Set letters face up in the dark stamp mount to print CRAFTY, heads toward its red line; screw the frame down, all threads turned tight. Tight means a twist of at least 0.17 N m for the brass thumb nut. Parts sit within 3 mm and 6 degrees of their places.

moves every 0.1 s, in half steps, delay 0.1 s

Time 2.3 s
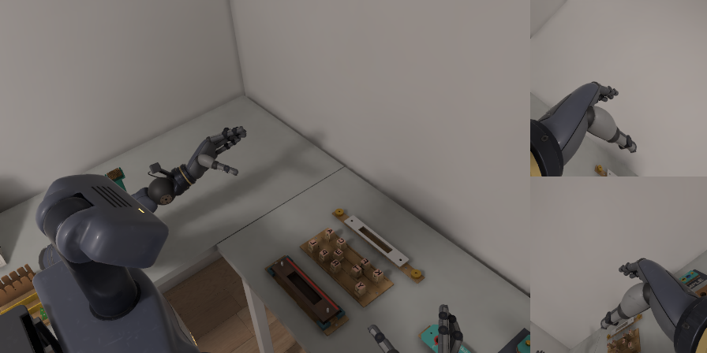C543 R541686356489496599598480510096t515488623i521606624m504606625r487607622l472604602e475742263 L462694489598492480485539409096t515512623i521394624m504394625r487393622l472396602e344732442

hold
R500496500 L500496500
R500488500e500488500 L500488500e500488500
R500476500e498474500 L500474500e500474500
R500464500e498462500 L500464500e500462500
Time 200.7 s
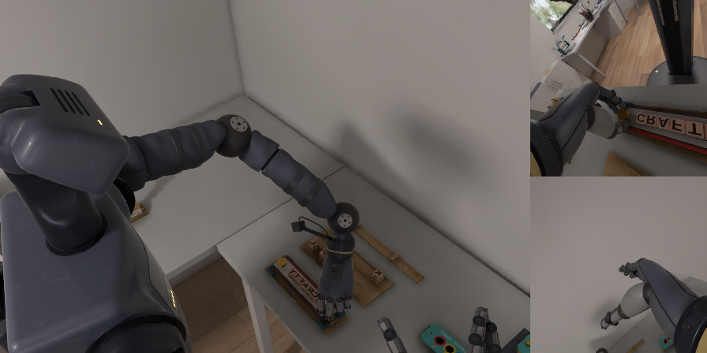C543 R539644331509496600598480491096t515488623i521606624m504606625r487607622l472604602e457700253 L511754409498600495528505596021t515472625i524435626m506438626r490459566l478461560e465663463

Lt504470489i498516495m499513494
Lt505474490i498514495m499512494r500500497l501500497
L498500500500506500500t507474490i497517494r500500497l501500498
L496500503498524500500t508476490i496519493m500508496l501500498
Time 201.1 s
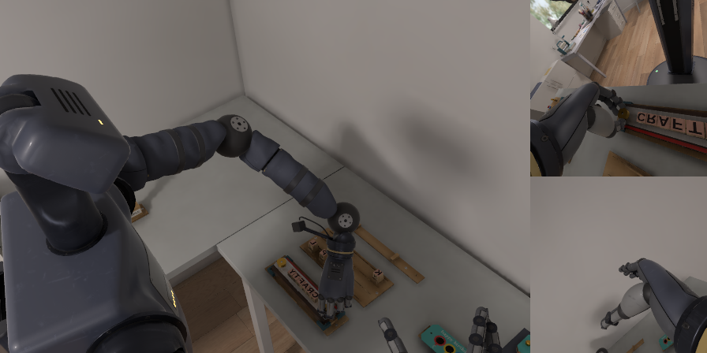C543 R540644331509496600598480491096t515488623i521606624m504606625r487607622l472604602e457700253 L511754409498600495528505596013t512467623i525436626m506442624r490460563l479461557e465663463

L494500501498544500500t508475489i496521492m500510496r500500497l500500498
L494500501500554500500l500500498
L493500504500556500500
L491500504500556500500t504474489i496522492m500506497r500499497l500499498
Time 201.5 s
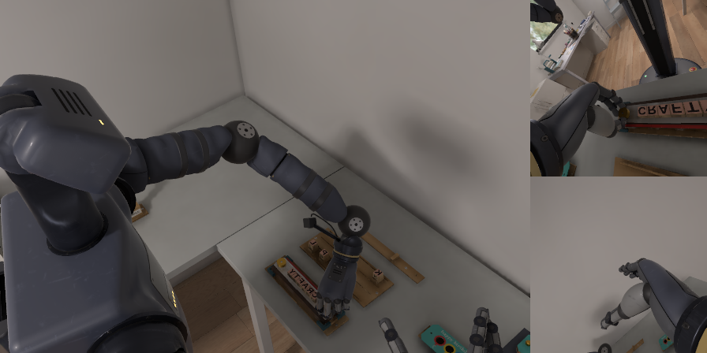C543 R540644331509496600598480491096t515488623i521606624m504606625r487607622l472604602e457700253 L512754409497600495552506585011t515466623i524435626m506445623r490460560l479461554e470664457

L491502506502556502500e533496452
L491502508502556502500
L492502510502558502500m500504499r499499499l500499499
L492500510500558502500
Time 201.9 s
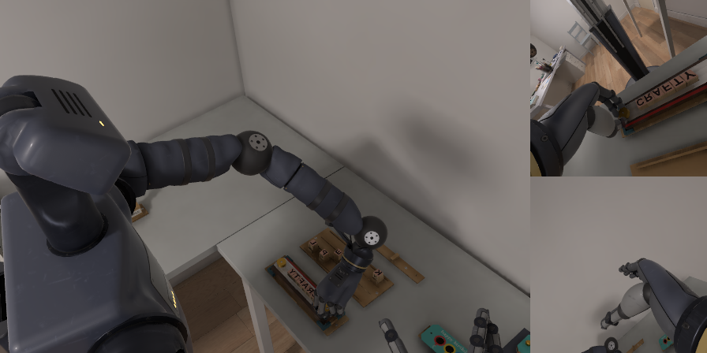C543 R540644331509496600598481491096t515488623i521606624m504606625r487607622l472604602e457700253 L511754408496600496581505558010t515466623i523435626m505446622r490459557l479460552e476664447

L494500511502552500500
L494502511502532500500m501502499r500498499l500499499
hold
hold
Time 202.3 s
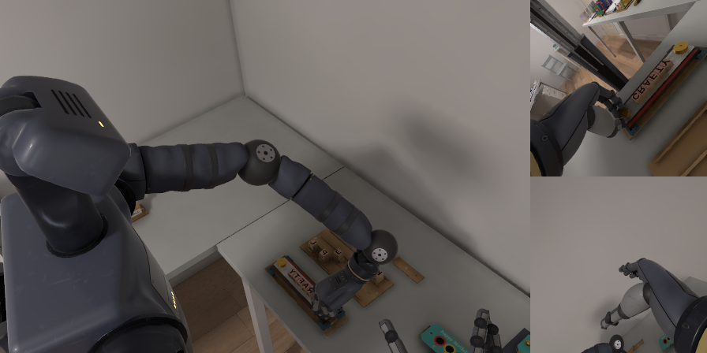C543 R540644331509496600598480491096t515488623i521606624m504606625r487607622l472604602e457700253 L511754408495600498596505528010t516466623i523435626m505447623r490458556l478459551e480664439

L495500513502500502500t502474490i498521492
L494500511502494502500t501487496i499511497m500501500
L494500511502484500500t500501500i499500500m499500500
L494500511500458500500t500501500i499498500m500498500
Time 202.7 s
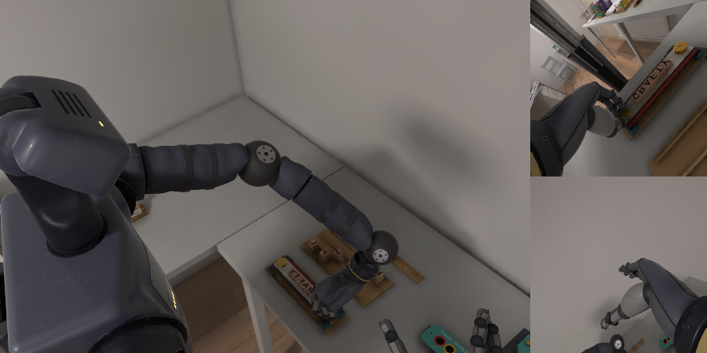C543 R540644331509496600598480491096t515488623i521606624m504606625r487607622l472604602e457700253 L511754408495600498595505529010t516467624i524435626m505447623r490457556l478458550e480664439

L496500511500432500500t501502500i499497500m500497500
R499498504 L496500509500420502500t502502500i500496500m501496500
L495500507500418502500t501507500i500493500m501488501r500501502l500502502
L495500505500416500500t501507500i501496499m501487501r500503504l501502505
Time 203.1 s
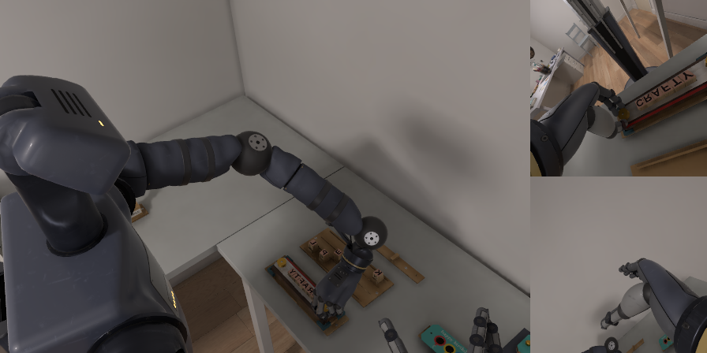C543 R540644331509496600598480491096t515488623i521606624m504606625r487607622l472604602e457700253 L511754408496600497579505561017t514470624i523433626m505443623r490457556l478458550e475664450

L497500505500420500500t500505500i501500499m501486501r500501504l500501504e451488568
L500498500498446500500t500501500m501494501r500503504l501501506
R500500498 L502500500498476500500m500500501r500501506
Ll501501504
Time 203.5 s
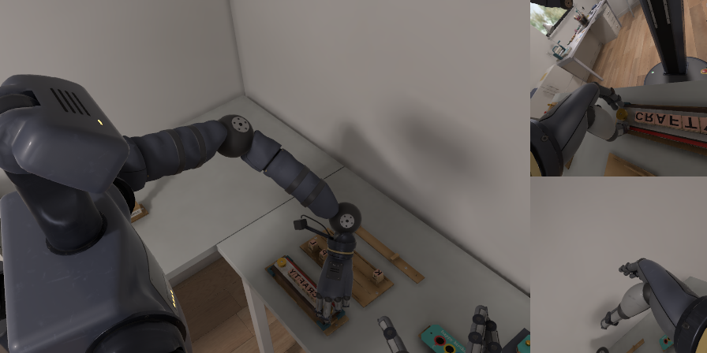C543 R539644332509497600598480491096t515488623i521606624m504606625r487607622l472604602e457700253 L511754410498600495531505595033t516477624i524429625m506428625r490459560l478460555e466662462

L502500500500498498500t499500500
Lm500501500r500500502
Lr500500501
R498500502
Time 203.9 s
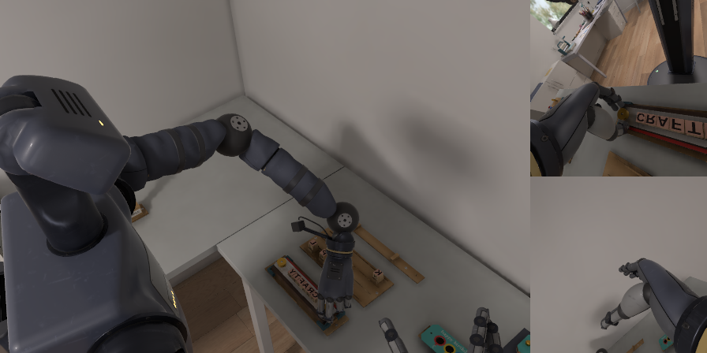C543 R540644331509496600598480491096t515488623i521606624m504606625r487607622l472604602e457700253 L511754409499600495528505596031t515476624i524430625m506430625r490460565l479461559e465662463

hold
Lt500496500i500504500m500505500
hold
Lt500496500i500504500m500505500
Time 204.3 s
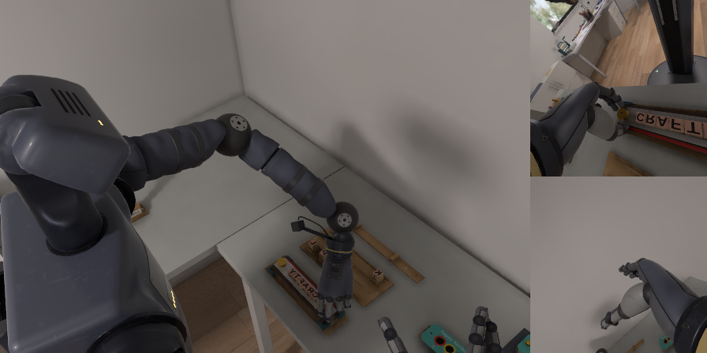C543 R540644331509496600598480491096t515488623i521606624m504606625r487607622l472604602e457700253 L511754409499600495528505596029t515476624i524431625m506431625r490460566l479461559e465662463

Lt500497500i500505500m500505500
Lt500497500m500505500
Lt500501500i499500500m500505500
Lt501494499i499503499m500503499
Lt502483495i499508497m500506496r500500498l500499498
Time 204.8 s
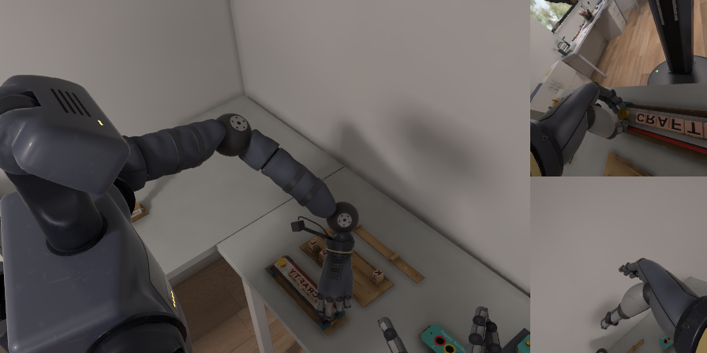C543 R540644331509496600598480491096t515488623i521606624m504606625r487607622l472604602e457700253 L511754409499600495528505596020t515472624i524436626m506438626r490460566l479461559e465662463

Lt503472490i498513496m500511494r500500497l501500497
Lt505471488i498514495m499513493r500500497l501500497
Lt507472489i497516495m499514494r500500497l501500497
Lt507475490i497517494r500500497
